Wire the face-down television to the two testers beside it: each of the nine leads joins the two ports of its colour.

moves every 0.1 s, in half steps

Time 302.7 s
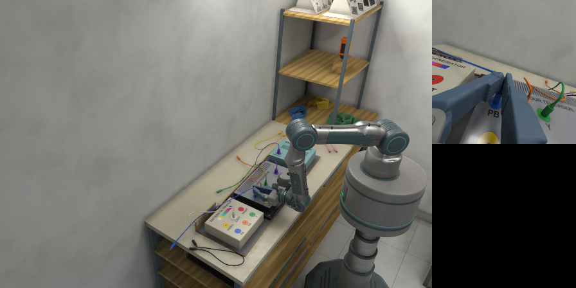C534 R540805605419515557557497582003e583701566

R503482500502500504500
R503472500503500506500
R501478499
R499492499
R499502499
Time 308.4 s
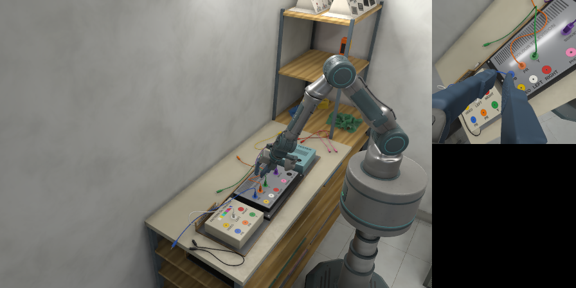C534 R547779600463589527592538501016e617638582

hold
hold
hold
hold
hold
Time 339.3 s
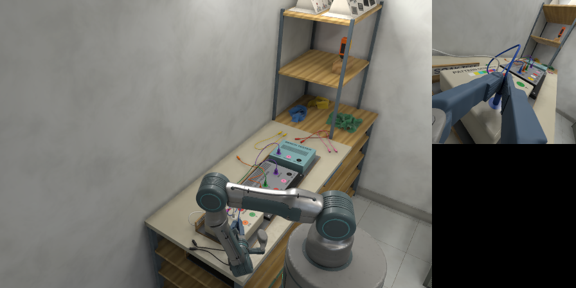C534 R517803545501507600600498499004e491707487

hold
hold
hold
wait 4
R502494498
hold
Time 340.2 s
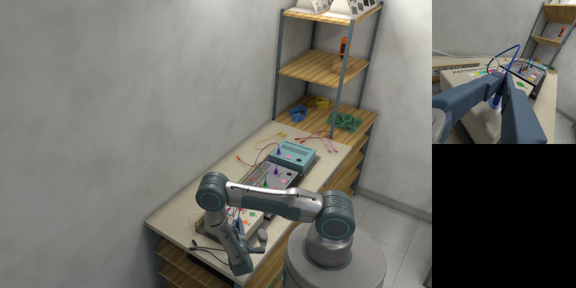C534 R517802546501507600600498499004e491707487

hold
hold
R502484496502500502500
R502472496504500502500
R502478496
R502494498
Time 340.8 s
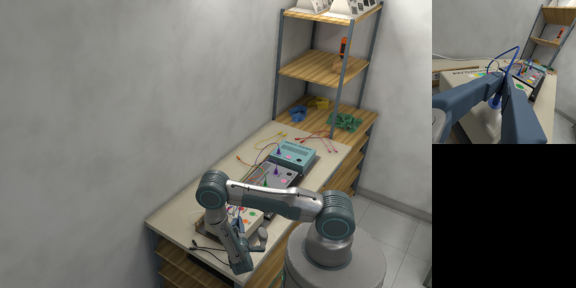C534 R517799545501506600600498499004e491704486

R502504498
R502504498
R502502500
hold
hold
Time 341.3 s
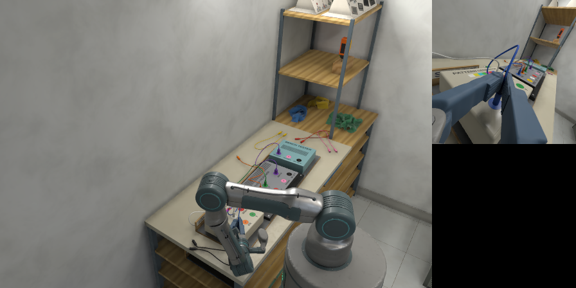C534 R517800545501505600600498499004e491706486

hold
R502502502
R502508502
R502512502
R500514502
R502514502
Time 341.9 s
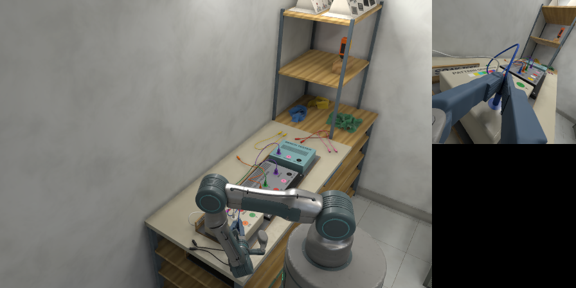C534 R517802545501505600600498499004e491708486

R502516502
R502518502
hold
R502518504
hold
R502516504
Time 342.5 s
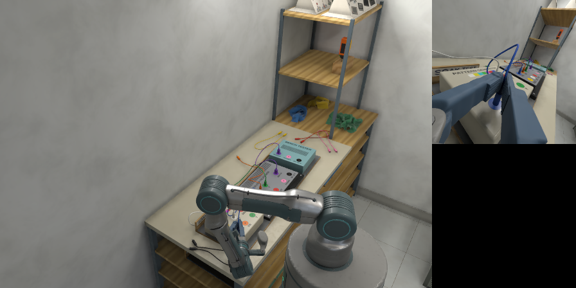C534 R517802545501504600600498499003e491709486

R502504504
R502490504
R502488504
R504488502
hold
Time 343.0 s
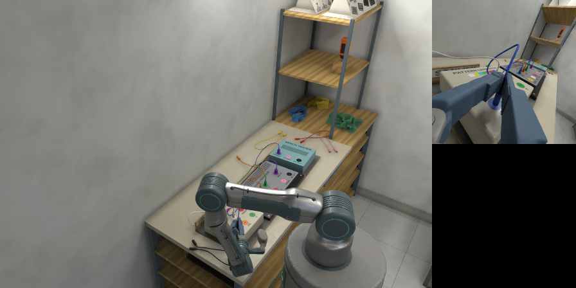C534 R517801545501506600600498499004e491707486

hold
hold
R502512500
R502524500
R502520500
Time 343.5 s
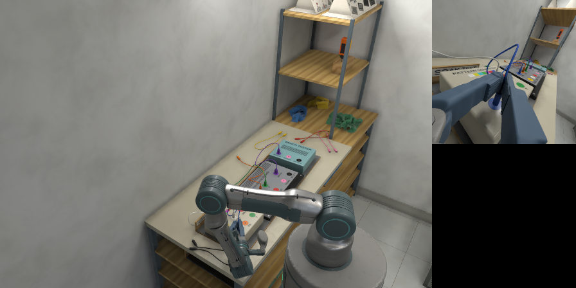C534 R517802545501503600600499499003e491709486

R502520502496500500510
R502514502
R502506500
R503502490
R506490474
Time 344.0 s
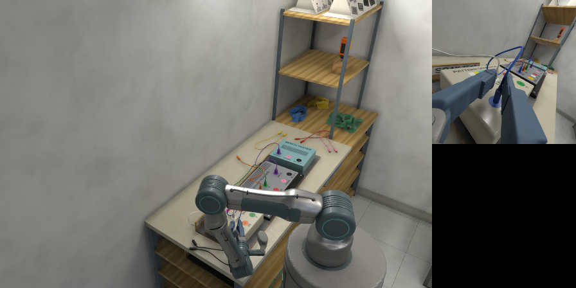C534 R517803544501505600600498499016e491709485

R507478455498504502500
R507470450496510506500
R506466462491522516500
R508468480484536526500
R509472493477546527500
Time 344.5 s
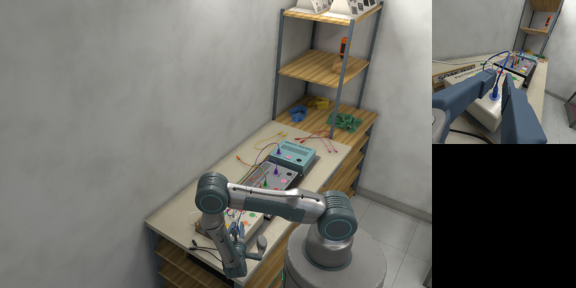C534 R519796535518514597598510481016e491696473

R511476496471550524500
R508478497465548521500
R507478497461546520500
R506478498459542522500
R505478497457538525500
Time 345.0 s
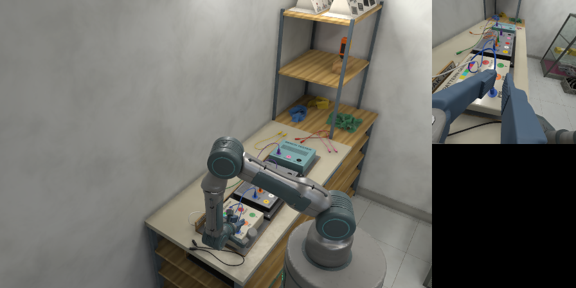C534 R520791534547549573579514440016e502668482

R503478497455534529500
R504478497455532533500
R501476498459530538500
R498474499461528540500
R497472498465524544500
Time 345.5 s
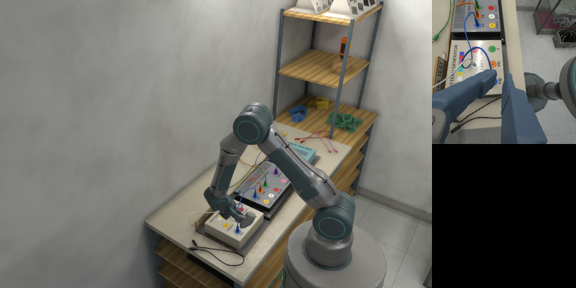C534 R520786533541584536556508418016e524645494

R497470498466520547500
R496466500473510547500
R495460502479496541500
R496456503488474525500
R498454504495454511500
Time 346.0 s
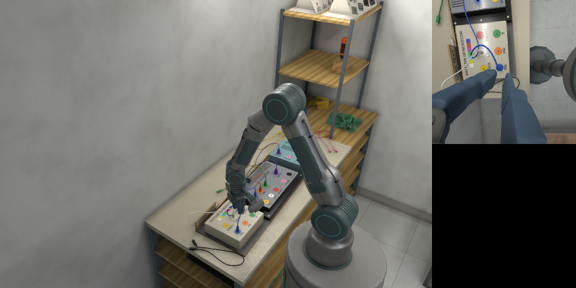C534 R519776534510598518557509419016e547630496

R498454503500442500500
R499452504501438496500
R502452504502436494500
R501454504505438493500
R501460504505448494500
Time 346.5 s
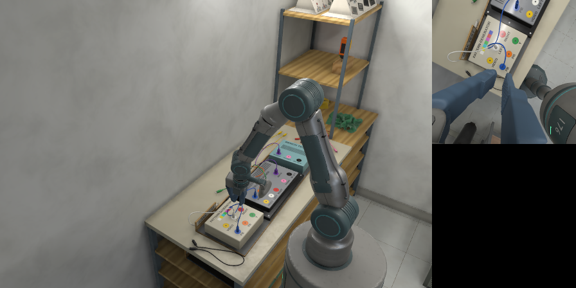C534 R518765535502597523591507460016e557623490

R499468503504460495500
R500482500504478498500
R502492499502492499500
hold
hold
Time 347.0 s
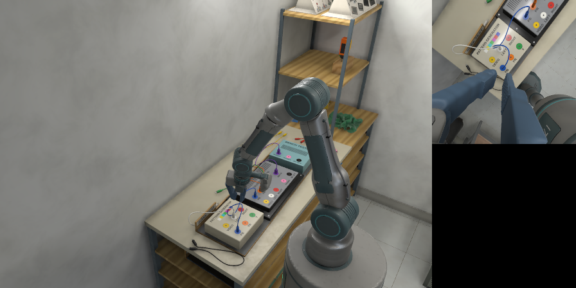C534 R518762536500597525596506474016e561621487

hold
hold
R501500497
hold
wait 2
R494486521499498503500
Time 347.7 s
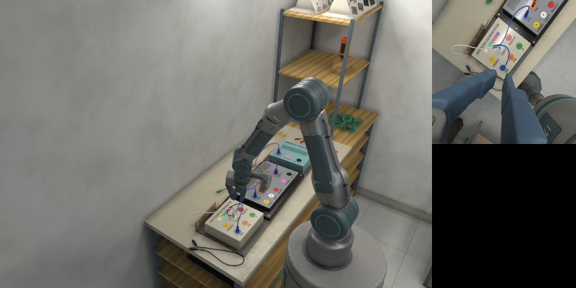C534 R518762536501597525596506473016e561621487

R484476547499496503500
R470468583497494503500
R460468609495492506500
R454478626494490508500
R452496630494488508500
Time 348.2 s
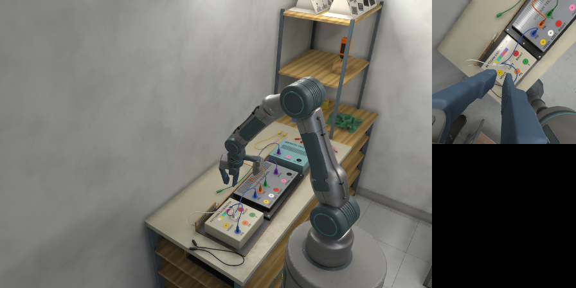C534 R509756558495598520597509479016e559624497

R453530623496488507500
R455562615496488507500
R462590599496488507500
R466606587496488509500
R472616573498490509500
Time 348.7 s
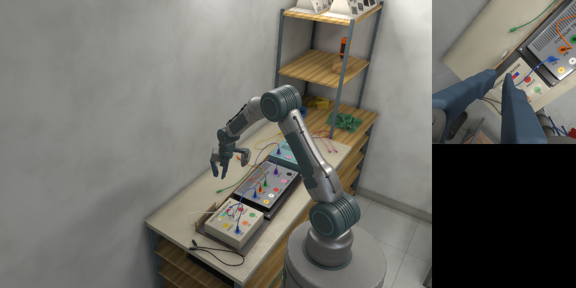C534 R498773586487598513598514488016e548643522

R475616563499492506500
R480596548499494504500
R487570532
R494536515
hold
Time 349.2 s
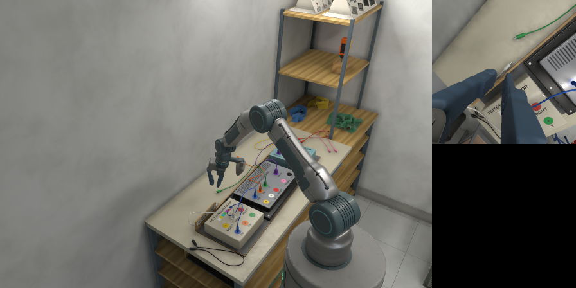C534 R493795598484598510598517492016e542663537

hold
R501498496
hold
hold
R493502493499504496500
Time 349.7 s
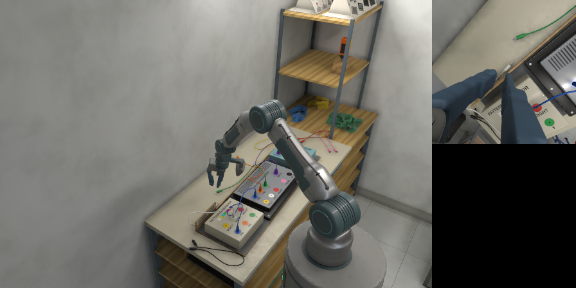C534 R493795598484598511598517492016e542663537

R486510488497510490500
R479526485493518479500
R477540484491526471500
R479552486489532463500
R484556485489534461500
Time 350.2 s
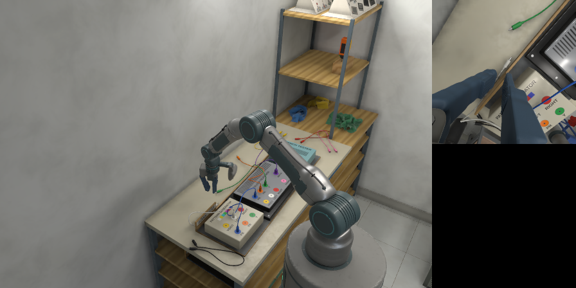C534 R488803595505600505597497474016e531675537

R491554488490532463500
R495550489492530467500
R497546491493524473500
R498544490494520479500
R499538492495514487500
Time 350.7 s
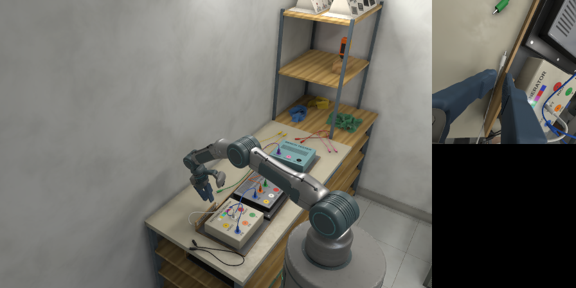C534 R486817593532594493583468454016e521705539

R500530494497508493500
R500516496
hold
R503498497
hold
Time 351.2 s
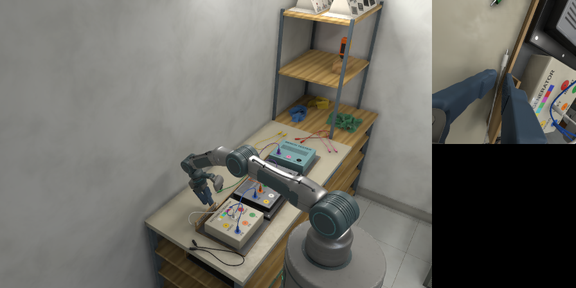C534 R486821593535593491580465451016e520713539

R504498500
R512504508
R523514516501498497500
R530528517
R528534514
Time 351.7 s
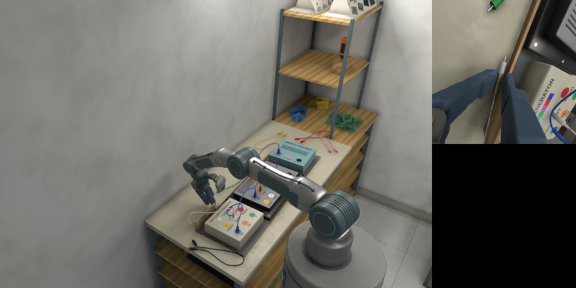C534 R489825596536593491580464452016e522718540

R522532506
R515526500
R509520496
R511526495
R511528495
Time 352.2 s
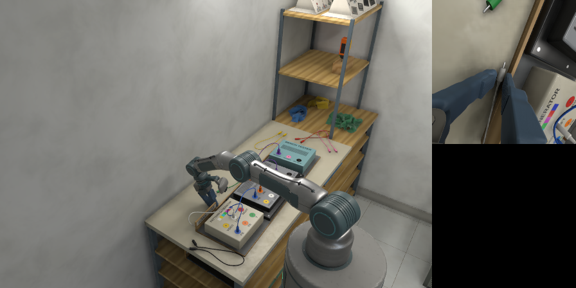C534 R492829597536593491580464452016e523722541

R511528495500498500491
hold
hold
hold
hold
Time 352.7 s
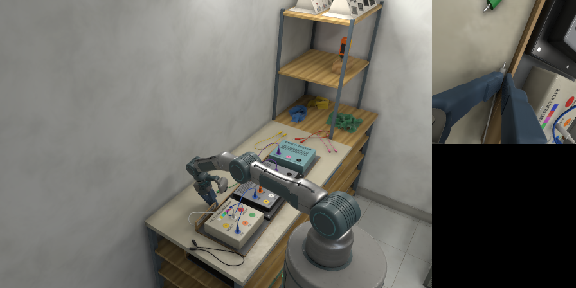C534 R492829597536593490580464453004e524723541

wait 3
R511526495
R511514495
R511498495
R511464495501502502500
R510430493501504506500
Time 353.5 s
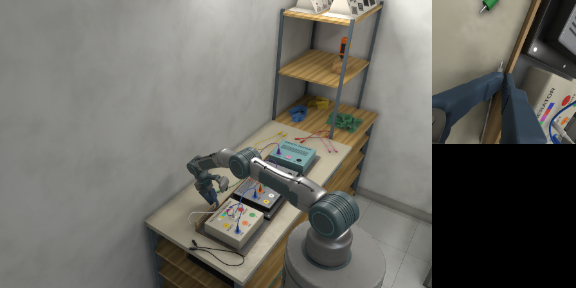C534 R493825597535593489580464452004e524718542

R500406496499508513500
R498416492496510515500
R500450496494508512500
hold
hold
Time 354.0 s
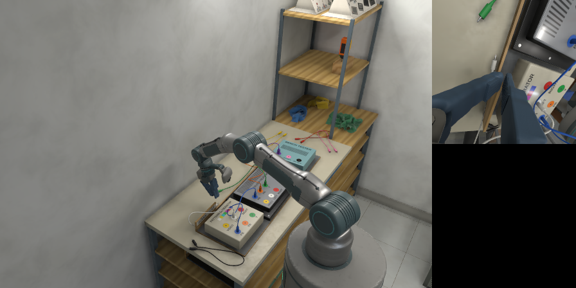C534 R493812596526595485580470448004e527700543

hold
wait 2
R501496497
R500494496
hold
R501496497
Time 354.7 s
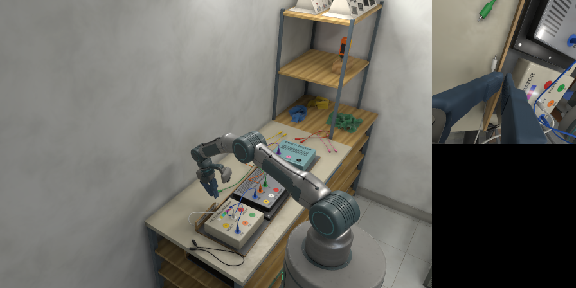C534 R492812596526595485580470448004e527700543

hold
hold
R487510489503496494511
R473524483505492488500
R465542478508490485500
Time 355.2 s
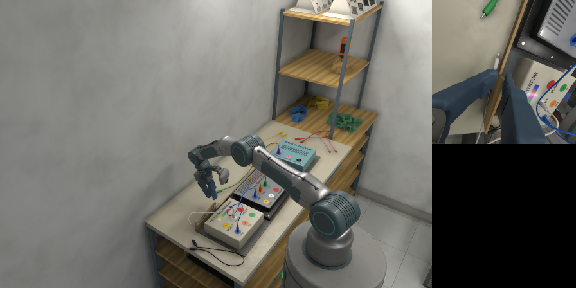C534 R489814595530594487580467450015e524704541

R476544483507492487500
R490530487506494493500
hold
hold
hold
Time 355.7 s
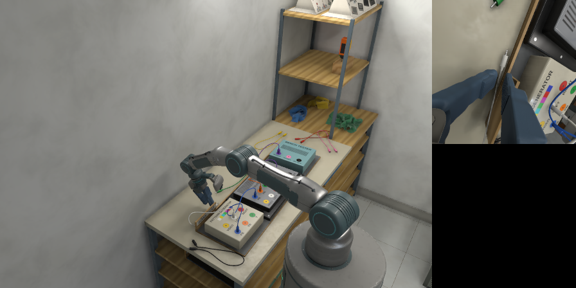C534 R486821593537593492580464452015e520713538

R511506506
R522518515498502501500
R530530520
R531536515
R524532505
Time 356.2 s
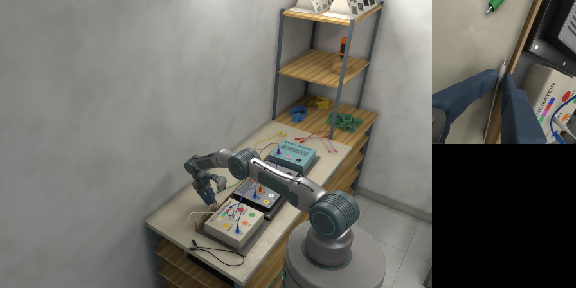C534 R491827597536593491580464452015e523719541

R516528497
R509520496
R511526495
R511528495
R511528495500500500492
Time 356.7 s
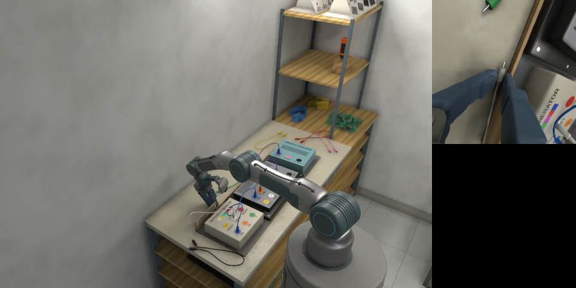C534 R492829597536593490580464452015e524722541

hold
R511528495502498499500
hold
hold
hold
R511524495
